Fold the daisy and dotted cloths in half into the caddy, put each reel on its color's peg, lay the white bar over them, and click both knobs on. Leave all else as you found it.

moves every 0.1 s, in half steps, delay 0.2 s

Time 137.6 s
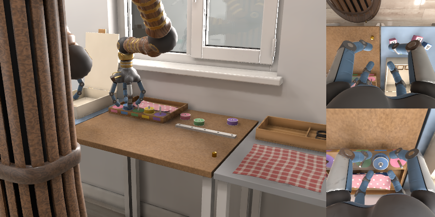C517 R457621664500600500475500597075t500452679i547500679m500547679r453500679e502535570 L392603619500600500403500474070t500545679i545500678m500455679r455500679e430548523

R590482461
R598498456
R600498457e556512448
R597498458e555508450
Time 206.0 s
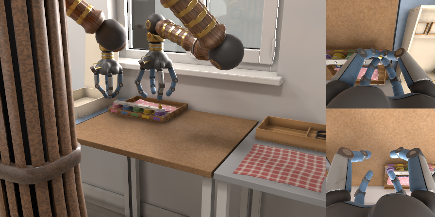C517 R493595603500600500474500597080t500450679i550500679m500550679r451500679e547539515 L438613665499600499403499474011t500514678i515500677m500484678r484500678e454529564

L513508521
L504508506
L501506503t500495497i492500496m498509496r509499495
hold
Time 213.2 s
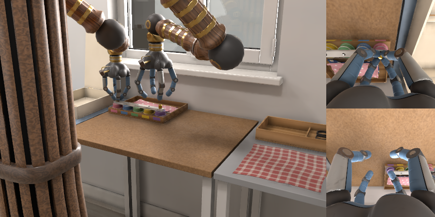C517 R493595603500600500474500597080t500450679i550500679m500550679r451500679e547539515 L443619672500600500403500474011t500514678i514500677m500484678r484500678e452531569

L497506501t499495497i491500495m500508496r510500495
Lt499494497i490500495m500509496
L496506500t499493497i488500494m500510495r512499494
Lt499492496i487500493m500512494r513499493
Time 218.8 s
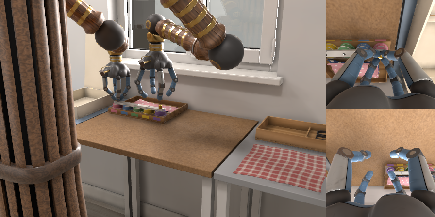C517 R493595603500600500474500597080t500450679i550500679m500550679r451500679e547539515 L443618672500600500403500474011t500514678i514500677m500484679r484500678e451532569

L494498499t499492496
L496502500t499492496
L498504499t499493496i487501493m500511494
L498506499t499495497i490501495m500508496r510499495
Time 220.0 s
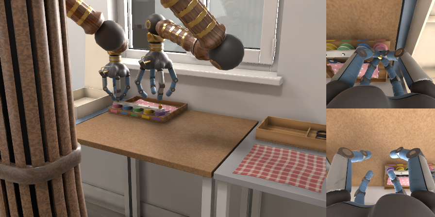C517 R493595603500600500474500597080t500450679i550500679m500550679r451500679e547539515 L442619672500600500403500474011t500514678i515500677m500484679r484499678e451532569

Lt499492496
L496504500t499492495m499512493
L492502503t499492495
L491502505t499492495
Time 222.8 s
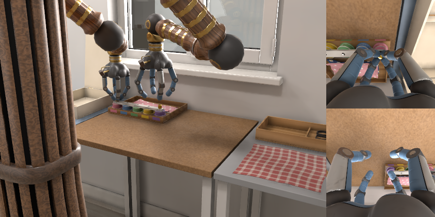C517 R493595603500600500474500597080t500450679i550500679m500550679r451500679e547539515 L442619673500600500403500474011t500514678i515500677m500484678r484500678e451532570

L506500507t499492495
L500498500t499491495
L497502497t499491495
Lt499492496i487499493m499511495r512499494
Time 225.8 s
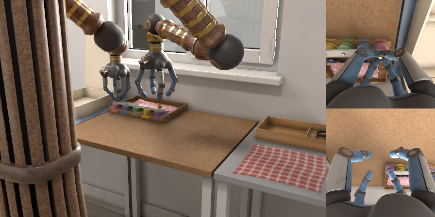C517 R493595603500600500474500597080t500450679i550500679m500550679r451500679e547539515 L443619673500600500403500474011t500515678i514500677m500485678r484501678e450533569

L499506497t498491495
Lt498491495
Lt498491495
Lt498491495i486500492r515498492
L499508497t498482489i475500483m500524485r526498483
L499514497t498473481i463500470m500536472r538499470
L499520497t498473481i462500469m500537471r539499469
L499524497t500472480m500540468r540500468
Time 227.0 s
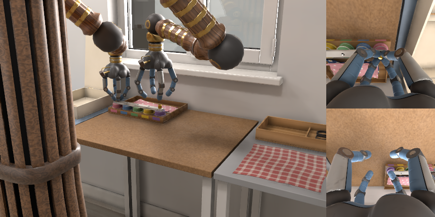C517 R493595603500600500474500597080t500450679i550500679m500550679r451500679e547539515 L443620673500600500403500474009t500514677i513500676m500486677r485500677e450533570

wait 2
L499522497t500479486i472500480m500530479r530500479
L499514497t500495497i493500496m500508496r508500496
L499508497t500501500i501500500m500499500r499500500
L500504496t500501500i501500500m500499500r499500500
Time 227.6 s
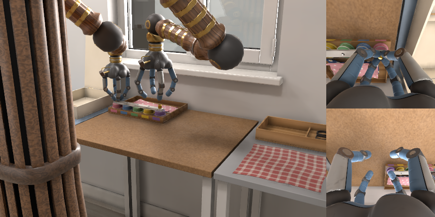C517 R493595603500600500474500597080t500450679i550500679m500550679r451500679e547539515 L443619673500600500403500474010t500515678i514501676m500485677r485501677e450533570

L498502495t500501500i501500500m500498500r499500500
L497502497t500502500i502500500m500498500r499500500
Lt500507500i508500501m500492500r493499500
Lt500514500i515499501m500486500r487499500
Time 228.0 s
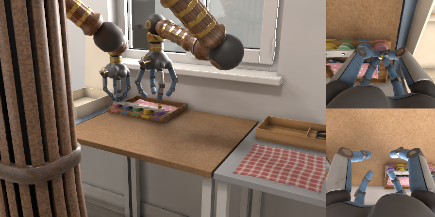C517 R493595603500600500474500597080t500450679i550500679m500550679r451500679e547539515 L443619673500600499403500474014t500517678i516501676m500483678r482501678e450534570

Lt500512500i512499502m500489501r486499500
Lt500506501r492500501
Lr498500501
hold
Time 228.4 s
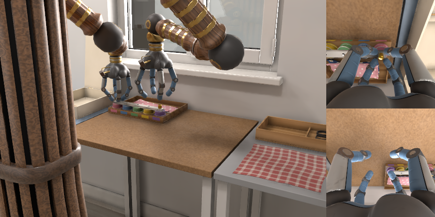C517 R493595603500600500474500597080t500450679i550500679m500550679r451500679e547539515 L443620672500600499403500474039t500530678i528500678m500472678r470500678e450534570

hold
hold
L496480498t500506500i506500501m500494501r495500501
L495458498t500512500i512500501m500488501r489500501e513484501
L489432491t500516500i517500500m500483500r484500500e520478494
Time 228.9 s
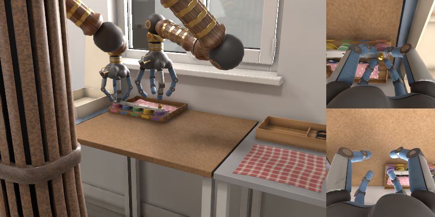C517 R493595603500600500474500597080t500450679i550500679m500550679r451500679e547539515 L443618672500600499403500474041t500530679i530500678m500470679r470500679e450533570

L479420478t500515500i516500500m500484500r484500500e520480485
L456430456e510494467
L439450436r494500500e501506452
L429466427e494514449
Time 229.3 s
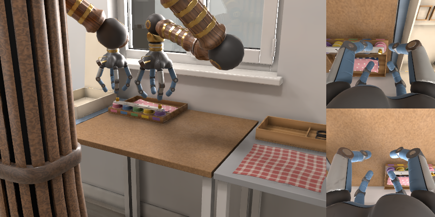C517 R493595603500600500474500597080t500450679i550500679m500550679r451500679e547539515 L438603667501600500403501474077t500548679i548500679m500452679r452500679e454530564

L435472434e493512456
L450480449e493508471
L466488468e496506485
L480496485e499504497
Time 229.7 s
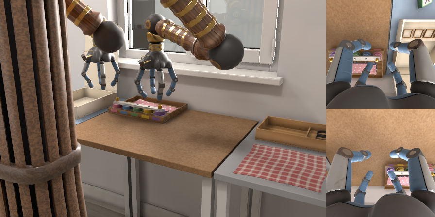C517 R493595603500600500474500597080t500450679i550500679m500550679r451500679e547539515 L425596654501600500403501474080t500550679i550500679m500450679r450500679e452532553

hold
hold
L498498499
hold
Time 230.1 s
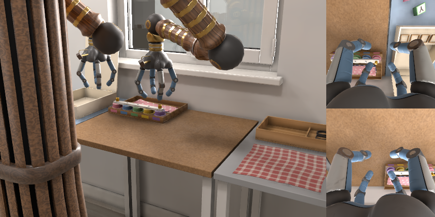C517 R493595603500600500474500597080t500450679i550500679m500550679r451500679e547539515 L423596652500600499403500474080t500550679i550500679m500450679r450500679e452533553

hold
hold
hold
hold
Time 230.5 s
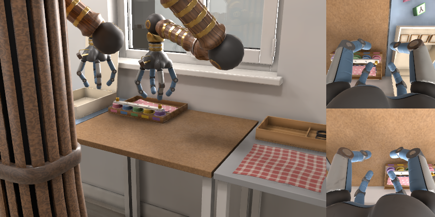C517 R493595603500600500474500597080t500450679i550500679m500550679r451500679e547539515 L423596652500600499403500474080t500550679i550500679m500450679r450500679e452533553

hold
hold
hold
hold
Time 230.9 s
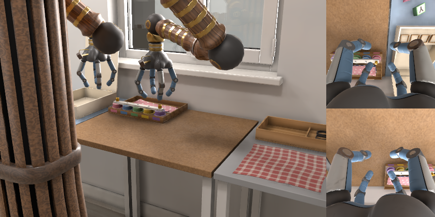C517 R493595603500600500474500597080t500450679i550500679m500550679r451500679e547539515 L423596652500600499403500474080t500550679i550500679m500450679r450500679e452533553

done
